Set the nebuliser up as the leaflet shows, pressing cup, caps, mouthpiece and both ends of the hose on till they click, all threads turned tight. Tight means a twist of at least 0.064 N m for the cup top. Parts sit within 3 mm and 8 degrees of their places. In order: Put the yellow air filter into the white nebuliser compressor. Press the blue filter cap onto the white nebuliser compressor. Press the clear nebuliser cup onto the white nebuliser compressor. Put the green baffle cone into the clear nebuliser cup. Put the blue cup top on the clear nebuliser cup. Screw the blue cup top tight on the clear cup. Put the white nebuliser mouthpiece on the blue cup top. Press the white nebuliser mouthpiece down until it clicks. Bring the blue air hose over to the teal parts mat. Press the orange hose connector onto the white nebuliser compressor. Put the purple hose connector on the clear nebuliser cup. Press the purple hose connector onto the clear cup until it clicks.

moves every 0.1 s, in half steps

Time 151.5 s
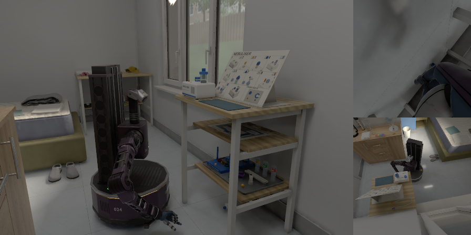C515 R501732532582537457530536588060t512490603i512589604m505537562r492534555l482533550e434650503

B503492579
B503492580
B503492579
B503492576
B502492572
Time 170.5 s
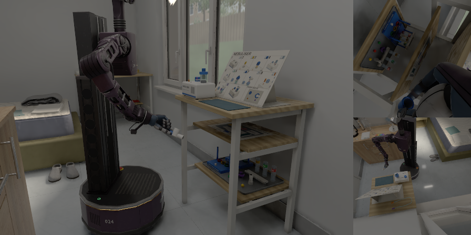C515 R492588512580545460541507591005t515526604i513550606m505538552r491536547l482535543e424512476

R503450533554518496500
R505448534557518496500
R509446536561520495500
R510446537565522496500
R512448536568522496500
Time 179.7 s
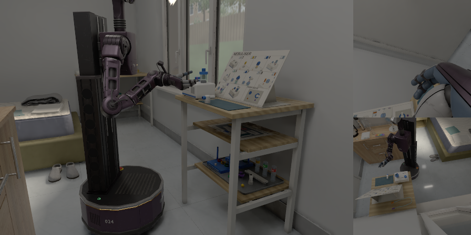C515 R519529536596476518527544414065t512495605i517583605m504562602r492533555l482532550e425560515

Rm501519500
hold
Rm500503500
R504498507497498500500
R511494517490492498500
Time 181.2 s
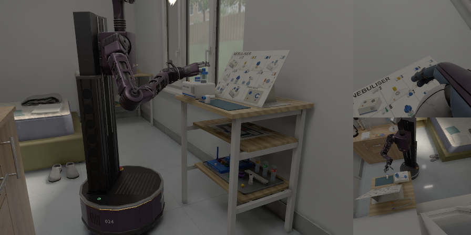C515 R532521578562514577573453450081t512489603i520589604m505590605r492533555l482532550e452547503

R502520567397454455500e564414454
R500524547397454449500e558406453
R495518532409452448500
R485506525426446451500
R474496522439442459500
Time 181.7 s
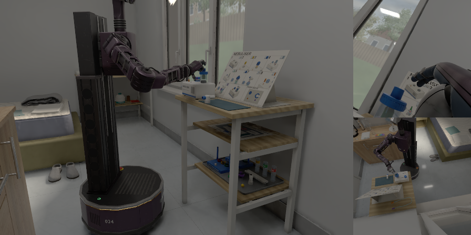C515 R530526590546552572546417532081t512489603i520589604m505590605r492533555l482532550e466525494

R467496512446440469500
R466502496447442476500
R465510475445444483500
R467516454444448490500
R469522433443456498500e500416489
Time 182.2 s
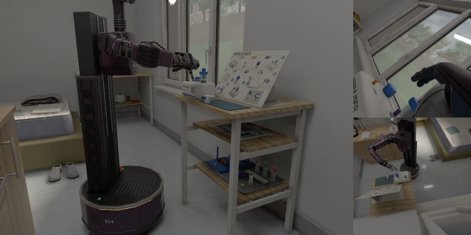C515 R522529586526576559501438579081t512489603i520589604m505590605r492533555l482532550e472502490

R474522414443462507500e493418487
R476516405443470510500
R479508402447476511500e487432493
R480500403452482513500e486440494
R481494410457488513500e485448495
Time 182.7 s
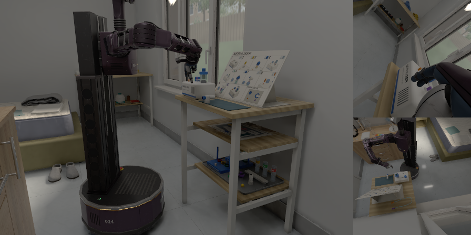C515 R516533561509597524482478596081t512489603i520589604m505590605r492533555l482532550e469485487

R484490422464492512500e486460497
R485490435471494511500e487466498
R489490450479496509500
R492492469484498507500
R495496486
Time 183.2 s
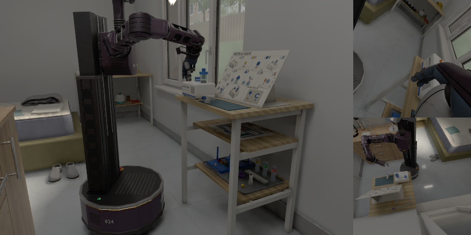C515 R512531545500600502478498598081t512489603i520589604m505590605r492533555l482532550e466477486

hold
hold
hold
hold
R518508510t500505501i500495501m500495500
R539520521t500512501i500484501m500488500
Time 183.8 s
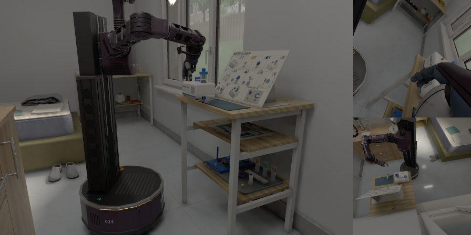C515 R514532545500600500478500598081t513492604i520586605m505587605r492533555l482532550e467477487

R566536531t500514501i500484501m500488500
R581546539t500513500i500487500m500488500e573516557
R589548542499500499500t500505500m500494500
R587546542t500505500m500495500
R570538536m500499500
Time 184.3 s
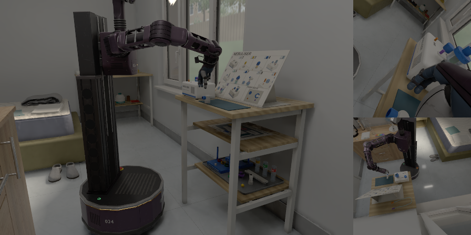C515 R535543555499600500478500598053t513506604i520570605m505573605r492533555l482532550e485483502

R549526525t500509500i499497500m500497500
R524512513t500502500i499500500m500497500
R507504504t500507500i500497500m500496500
Rt500497500i500502500m500499500
hold
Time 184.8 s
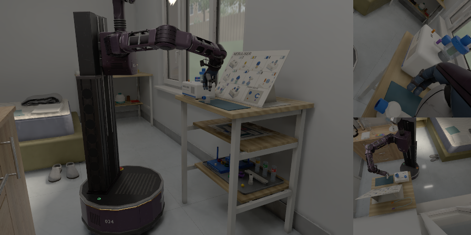C515 R539546557500600500478500598044t513512605i520568605m505570605r492533555l482532550e490486508

Rt500496500i500502500
R497510503500498500500t500505500i500495500m500495500
R497530503500496500500t500505500
R497548503500492500500t500505500m500495500
R499552501500492500500t500504500i500495500m500495500e508526512
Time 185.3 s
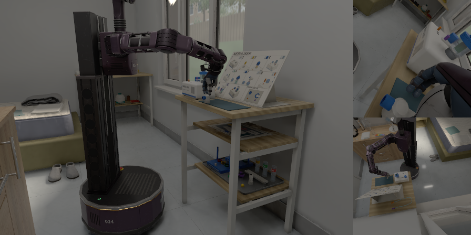C515 R539551557500600500475500597039t513514605i520565605m505566605r492533555l482532550e490490509

R496540501500494500500t500504500i500495500m500495500
Rt500504500i500495500m500495500
R497504503t500504500i500495500m500495500
Rt500504500i500496500m500495500
Rt500505500i500495500m500495500
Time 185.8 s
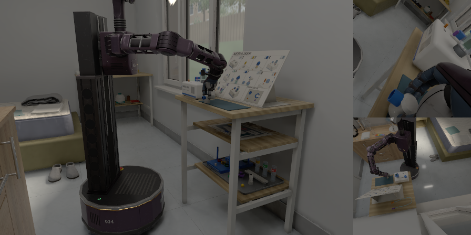C515 R539556557500600500473500596026t513519605i520558605m505558606r492533555l482532550e491492510

R499500501t500500499i500495500m500495500
Rt500505499i500499500m500498499
Rt501514497i499496499m500495498r500501498l500501499
Rt502522494i499493498m500493497r500500497l501500498
R499494501t502522493i499491497m500491496
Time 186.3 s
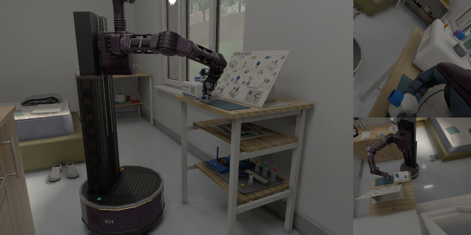C515 R539556557500600500473500596023t513521604i520556605m505556605r492534553l482533548e491492510

R499472501t502522493i499489497m500489496r500500498l501500498
R500446503r500500498l501500498
R498420507499504499500r500500498
R498402513500510500500r500500498l500500498e490440493
R499396528500524500500
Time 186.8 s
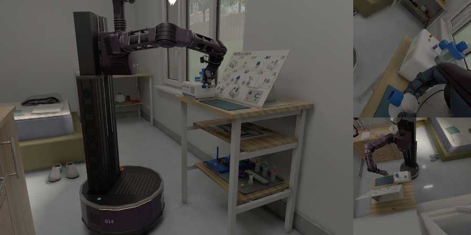C515 R539539558500600500477500597022t513521604i520556605m506556605r492534550l483533545e490484508

R499404545499540501500r500500498l500500498
R500422561499556501500
R501438571500566500500e483430505
R499450575501572499500
R498452576501574499500r500501499l500501499e486420529
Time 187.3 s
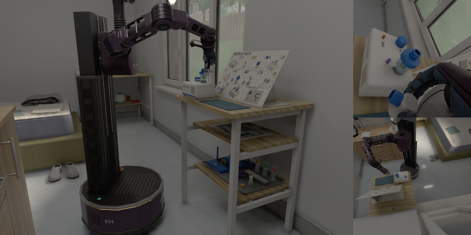C515 R539522574500600499529501596022t513521604i520556605m506556605r492533549l482533544e486466509

R499454578501572499500
R501452579500572500500e487402576
R499454578501574501500e483402593
R499454578503574500500e480412604
R499456572501570499500t503521494r500501499l500501500e482432603
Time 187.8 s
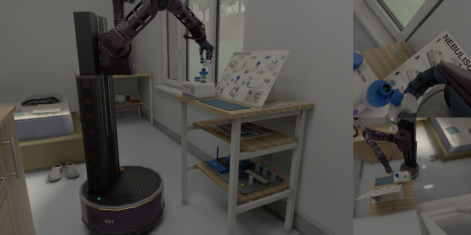C515 R540511593500600499580500560022t513521604i520556605m506556605r492534548l482534543e482443529

R500464566501564499500e488456592
R500490550501548499500e501484562
R501516530500528500500e512506536
R500520511500512500500e511510514
hold
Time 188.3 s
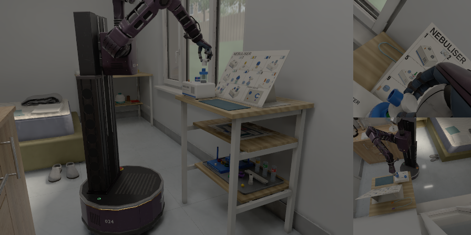C515 R540510601500600499594500535022t513521605i520556605m506556605r492535547l482535543e482439543

R499500501
hold
hold
R494508500501504499500
R490514498503508497500e500500497
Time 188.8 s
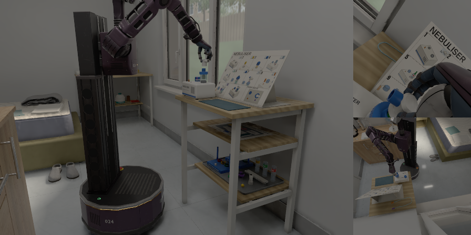C515 R539511601501600500594499533022t513521605i520556605m506556605r492535547l482535543e482439543

R490518498503506497500e504506493
R496516498e510512490
R499516501e512514492
R500516503e513516493
R499516501e512518492
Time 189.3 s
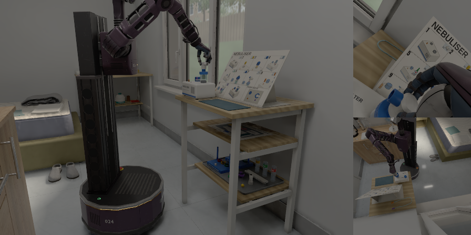C515 R539515601502600501595498531022t513521605i520556605m506556605r492535547l482535543e484442541

R499516501e512516492
hold
hold
R499506501
hold
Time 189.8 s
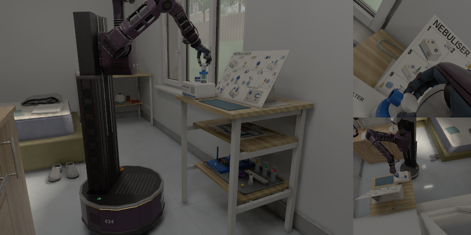C515 R539517601502600501595497531022t513521605i520556605m506556605r492535547l482535543e485444540

hold
R499502501t501511497i499494498m499495498e503506494
R499500501t500501500i500499500m500499500e506510492
Rt500498500i500502500m500502500
R499500501t500496500i500504500m501504500
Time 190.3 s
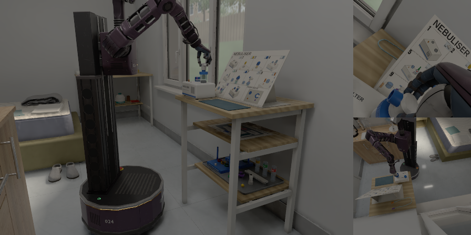C515 R539517601502600501595498531026t513519605i521558606m506557605r492535547l482535543e486445539

Rt500492500i500509500m500509500r500500501l500500501
Rm500509500l501498502
Rt500496500i499505500m500505500r500499505l500499504
Rt499500500m500501500r500499504l500499503
Rt500501500
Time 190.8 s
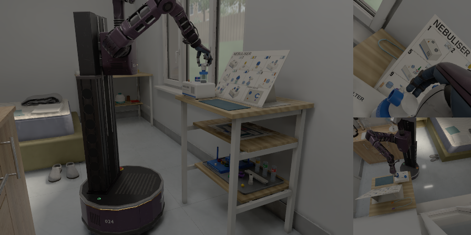C515 R539517601502600501595498531041t513512605i520566606m506566605r492534551l482533546e486445539

R497498503r500500502l500500501
Ri500499500l500500501
Rr500500502l500500501
Rr500500503l501500503
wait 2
R499474501e500506483
R500452503e504512472
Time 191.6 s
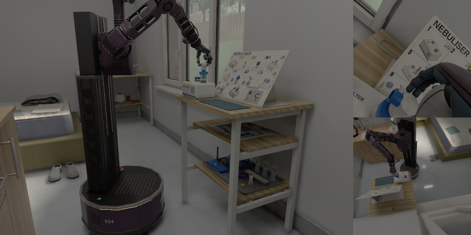C515 R539515601502600501595498531039t513513605i520565606m506565606r492534556l483533550e486445538

R513460505e510522479
R525484509e516522499
R532500514
R529500514
R517504509
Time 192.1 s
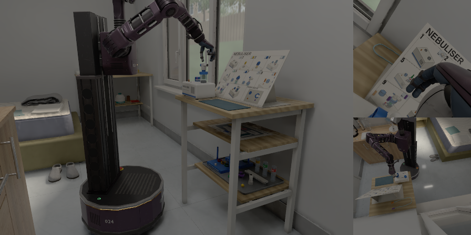C515 R544510603502600501595498531039t513513605i520565606m506565606r492534556l483533550e489450537

R507506504
hold
hold
hold
R497504503
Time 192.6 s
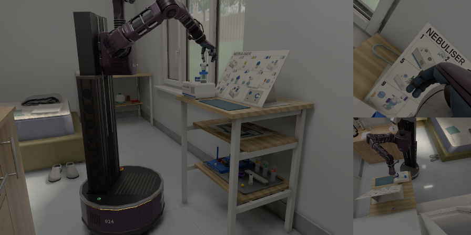C515 R545511603502600501595498531039t513513605i520565606m506565606r492534556l483533550e490451538

R499510501
R499514501
R499516501
R499522501t499500500
R500526500
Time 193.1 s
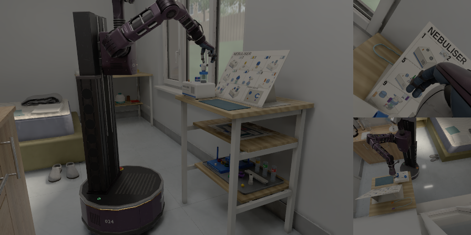C515 R545512604502600502595498531039t512513604i520565606m506565606r492534556l483533550e490451538

R501530499
R503532500
R503526500
hold
R503526500
hold
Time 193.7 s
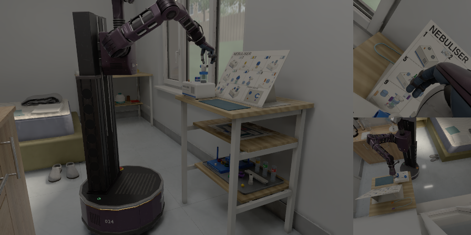C515 R545514603501600502595498531038t512515604i520565606m506565606r492534556l483533550e491452538

hold
R503508500
R503494500t501498502
R504492502
Rt500498501
Rt500500499
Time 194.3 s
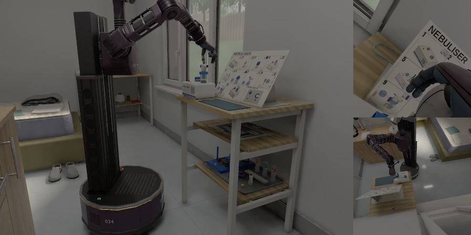C515 R545513603501600501595499531040t513513605i520565606m506565606r492534556l483533550e491452538

hold
R499498501t500501499
R499494501t500499500i500501500m500501500
R499488501
R499482501
